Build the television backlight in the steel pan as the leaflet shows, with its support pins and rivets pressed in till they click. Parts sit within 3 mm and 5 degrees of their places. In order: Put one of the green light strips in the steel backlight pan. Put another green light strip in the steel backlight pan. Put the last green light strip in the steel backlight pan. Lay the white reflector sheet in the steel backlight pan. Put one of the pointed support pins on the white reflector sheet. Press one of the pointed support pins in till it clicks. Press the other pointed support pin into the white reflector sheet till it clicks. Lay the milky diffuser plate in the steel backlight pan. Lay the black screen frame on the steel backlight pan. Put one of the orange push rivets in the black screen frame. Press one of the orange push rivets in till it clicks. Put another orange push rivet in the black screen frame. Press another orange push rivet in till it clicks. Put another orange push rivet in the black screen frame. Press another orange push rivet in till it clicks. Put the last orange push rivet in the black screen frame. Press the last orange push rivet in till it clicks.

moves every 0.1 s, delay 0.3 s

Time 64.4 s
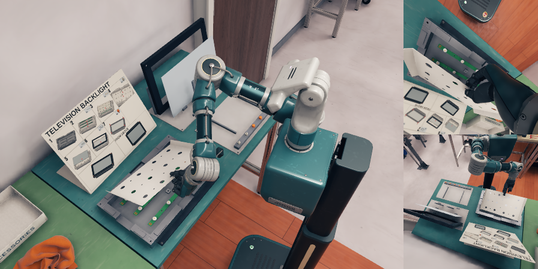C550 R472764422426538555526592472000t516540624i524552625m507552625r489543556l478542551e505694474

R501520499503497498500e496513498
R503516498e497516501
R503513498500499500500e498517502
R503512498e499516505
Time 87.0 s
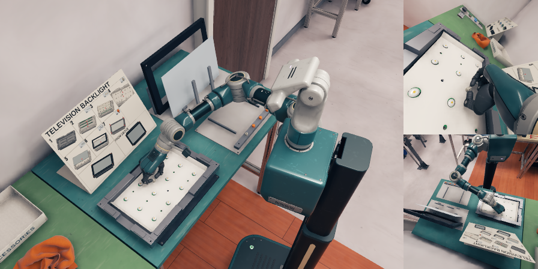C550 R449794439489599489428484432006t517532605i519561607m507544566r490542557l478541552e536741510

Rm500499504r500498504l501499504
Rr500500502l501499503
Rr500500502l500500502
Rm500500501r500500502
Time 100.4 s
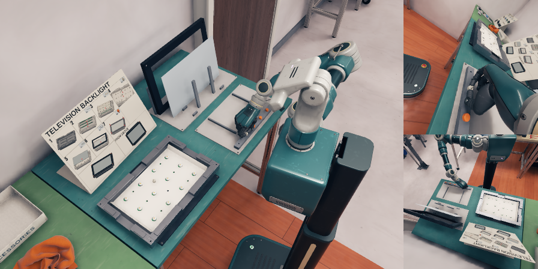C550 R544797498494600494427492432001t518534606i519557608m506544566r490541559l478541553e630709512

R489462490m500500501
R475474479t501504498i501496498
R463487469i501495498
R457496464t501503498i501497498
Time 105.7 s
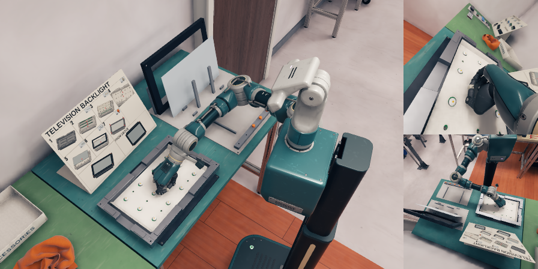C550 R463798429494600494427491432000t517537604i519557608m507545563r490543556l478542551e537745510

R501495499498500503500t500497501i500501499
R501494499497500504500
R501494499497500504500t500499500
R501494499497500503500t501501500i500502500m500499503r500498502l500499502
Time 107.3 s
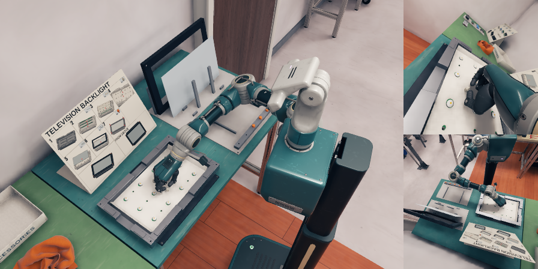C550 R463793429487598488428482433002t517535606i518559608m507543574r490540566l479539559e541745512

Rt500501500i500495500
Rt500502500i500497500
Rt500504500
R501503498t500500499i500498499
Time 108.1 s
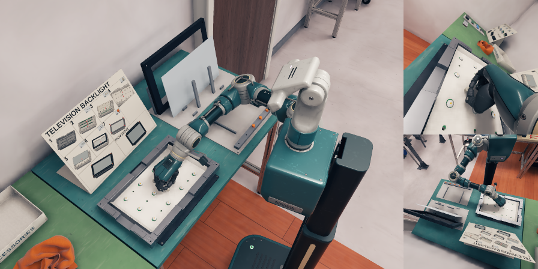C550 R463794428487598487428482433000t517538606i519553608m507543573r490540566l479539559e541746512

R501516501t499502500m500500497r500500497
R502516502t499500502i501494498m500500497r500500497l501501498
Rt500501502m500500497r500500497l500500498
hold
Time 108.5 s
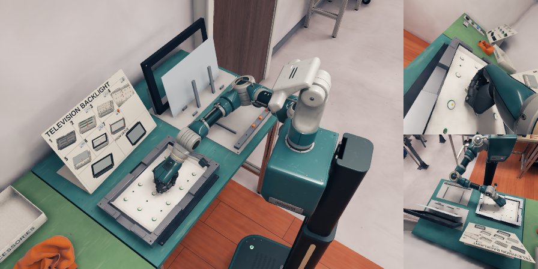C550 R463795427486598487429481432000t518540603i519554608m507544570r490540562l479539556e541747511

Rm500501498r500501498l500501499
hold
R503513502t500499502i501494498l500501500
R503508502t500497503i500498499m500500502r500500502l500500502
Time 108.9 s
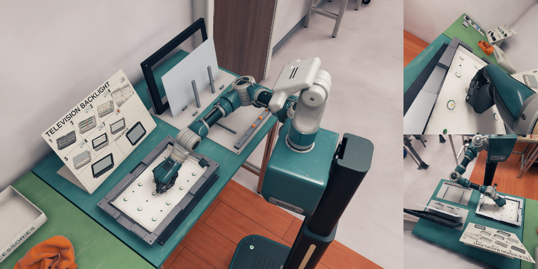C550 R462795427486598486429481432000t518541602i519555608m507544566r490540559l479540553e541747511

R503503502t500493504i500504500m499499505r500498503l500499504
R503500502t500491504i499507500m499499507r500499506l500499503
R502497501t499490505i499507501m500500506
Rt499493503m500499503l500500502
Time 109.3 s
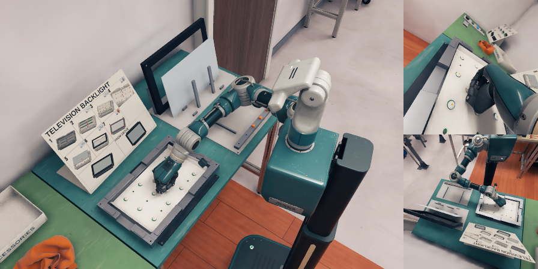C550 R463795428487598487429482432000t518541603i519556607m507544568r491540560l479540555e541747511

Rt500498500i500501500m500500502r500500502
Rr500500501
Rl500500501
R501501499t500501500l501499502
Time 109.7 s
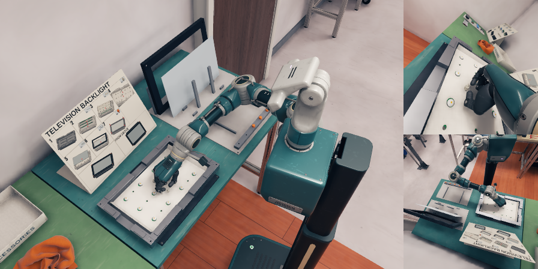C550 R463794429487598488428482433007t517531607i518563608m506543573r491540565l478540557e541746512

hold
R501501499
hold
R501501499
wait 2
R501501498i500499500
Rt500504500i500495500
hold
Rt500504500i501495500
Ri501495500
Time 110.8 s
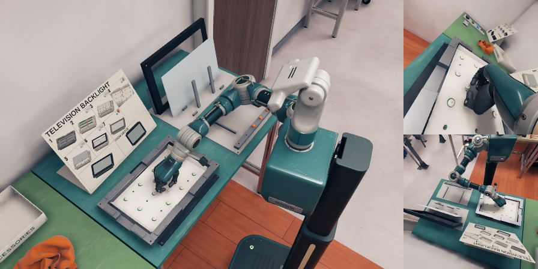C550 R463794429487598488428482433006t518532606i518562608m506543574r491540566l479539560e542746512

Ri501495500
Rt500501500i500495500
Rt500502500i500496500
Rt500503500
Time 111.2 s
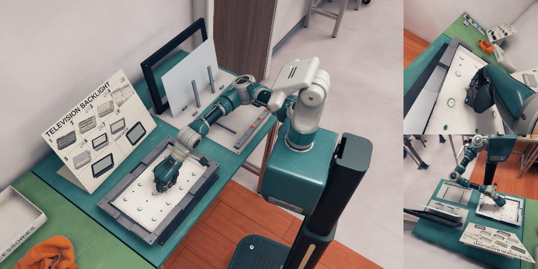C550 R463794428487598488428482433000t518537607i519556608m506543574r491540566l479539560e542746512

R500504499t500500499i500499499
R500508499t500502498i500497498m500500499r499501499l500500499
R501511499t501503498i501496498m500500497r500500497l500500497e500500500
R501513500r500500497
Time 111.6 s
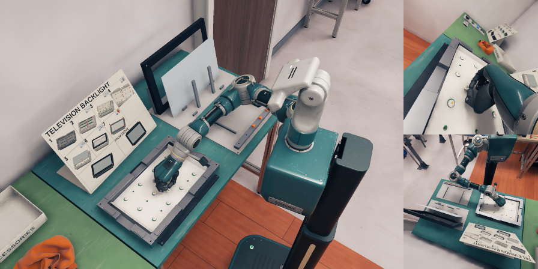C550 R463794428487598487428482433000t518538607i519552608m506543574r491540566l479539560e541746512

R501515500m500500497r500500497l501500497
R501517500i500499501m500500497r500500497l500500497
R501518501m500500497
hold
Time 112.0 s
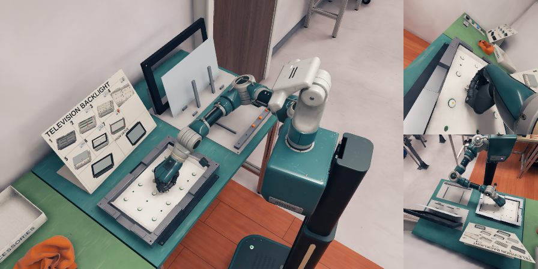C550 R463795428487598487429481432000t518538605i520550605m506543572r490540563l479539557e541746511

Rm500500497r500501498l500501499
hold
Rt500502501
R501511501t500501501i499500503m500501500r499500501
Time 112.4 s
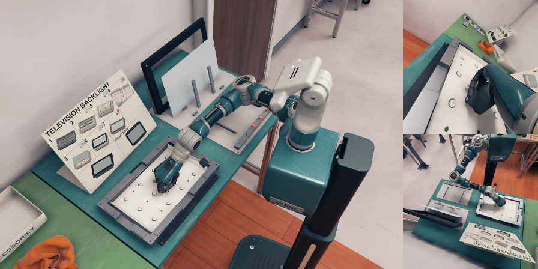C550 R463795428486598486429481432000t518538604i520551603m506543568r491540560l479539555e541747511

R501503501t500497502i498506504m500501503r500500502l500500502
R501495501t500492503i498512504m500500504r500501505
R501488501t500492503i498513504l501498503
R501487499t500494501i498511503m500500502r500500503l501498503
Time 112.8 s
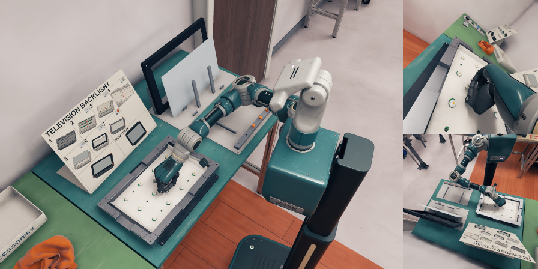C550 R463795428487598487429481432000t518538604i520551603m506544566r490540560l478540554e541746511

Rt500498500i499504501m500500502r500500502
R501499498i500500501m500500504
Ri500498500r500499501l500501501
hold
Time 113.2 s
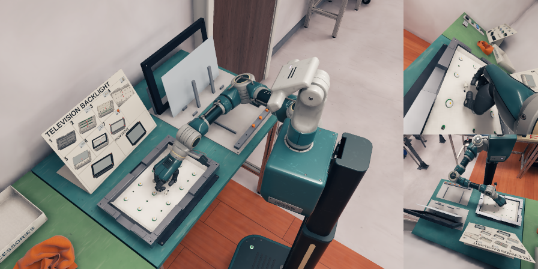C550 R463792429487598488428482433008t518530607i518564608m506544570r490541564l479538557e541745512

Rt500498499i500501499l500501501
R500501499500497500500t500499500
R500500498501493499500t500499500
R500500498501489499500
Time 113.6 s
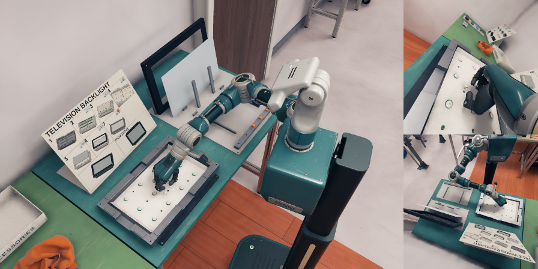C550 R463791428487598488428482433009t518530607i517564608m506544574r490540566l479539559e541744512

R500500497501488498500
R500500498501488498500
R500500498501488498500
R500500498501488498500
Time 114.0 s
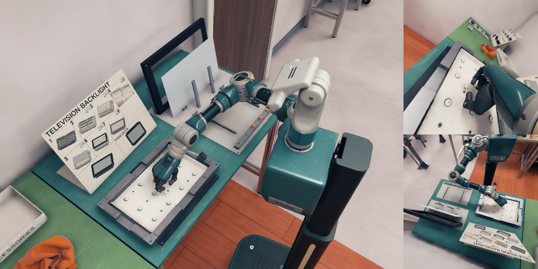C550 R463791428490599487436484425011t518529606i518566607m506544574r490540566l479539560e539742512

R500500498501488498500e491495496
R500500498501488498500
R500500498501488498500
R500500497501488498500
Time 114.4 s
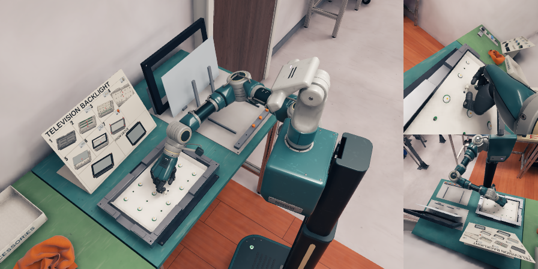C550 R463791428495599487449486415011t518529606i518566607m506544574r490540566l479539560e536741511

R500500498501489498500
R500500498501489498500
R500501498501488498500
R500501497501488498500
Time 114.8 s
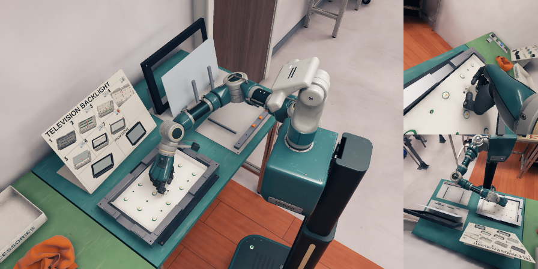C550 R463791428500599488464489407011t518529606i518566607m506544574r490540566l479539560e533740508

R500500497501488498500
R500500498501488498500
R500500498501488498500
R500500498501489498500
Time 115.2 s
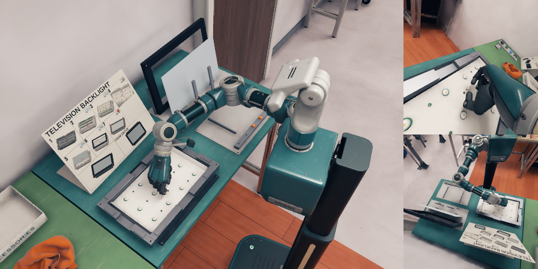C550 R463791427504599490479491403011t518529606i518566607m506544574r490540566l479539560e529741505

R500500498502489498500
R500500498502488498500e486493489
R500500498501488498500
R500500498501488498500
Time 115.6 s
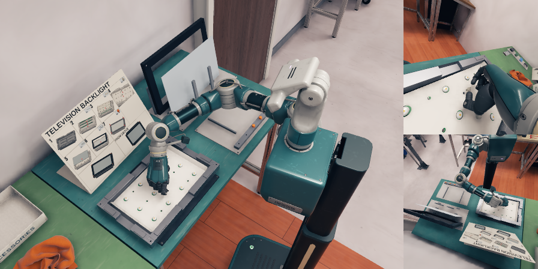C550 R463790427508599492495492400011t518529606i518566607m506544574r490540566l479539560e524741501

R500501497501488498500
R500500497501488498500
R500500497501488498500
R500500498502489498500
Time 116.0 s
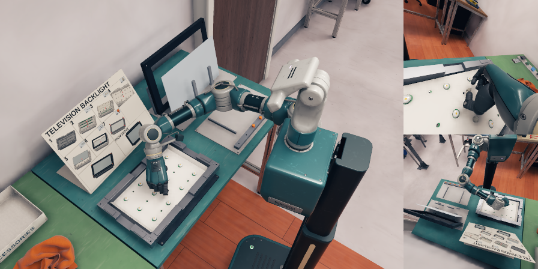C550 R463790427513599496514494401011t518529606i518566607m506544574r490540566l479539560e518739495

R500501498502489498500
R500500498501488498500
R500500498501488498500
R500500497501488498500
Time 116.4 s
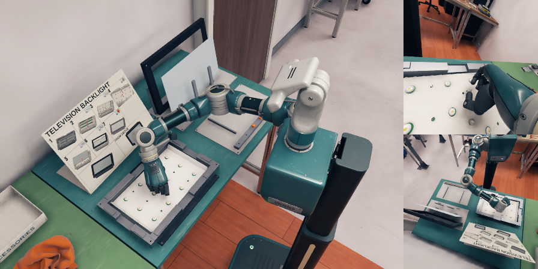C550 R463790426516599500528495404011t518529606i518566607m506544574r490540566l479539560e515739491

R500500497501488498500
R501500497502488498500
R501500498502488499500
R500501497501488499500e490492484
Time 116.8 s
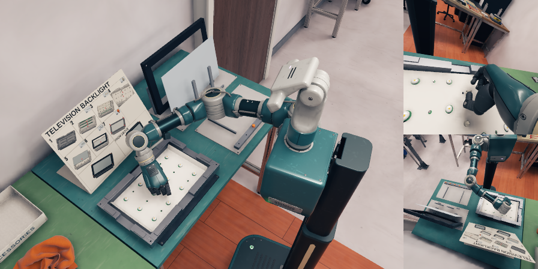C550 R463790426518598504546495411011t518529606i518566607m506544574r490540566l479539560e510738483

R500501498501489498500
R500500498501489498500
R501500497501488498500
R501500497501488498500
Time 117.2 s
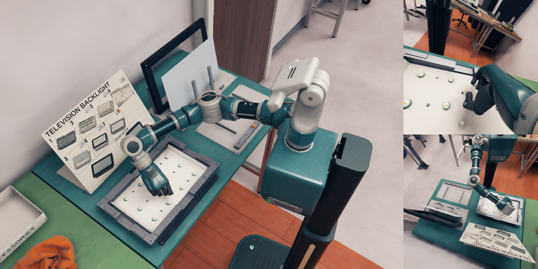C550 R463790426519598508558495419011t518529606i518566607m506544574r490540566l479539560e507736479

R501500497502488498500
R500500498502488498500
R500500498502488498500
R501501498501488498500
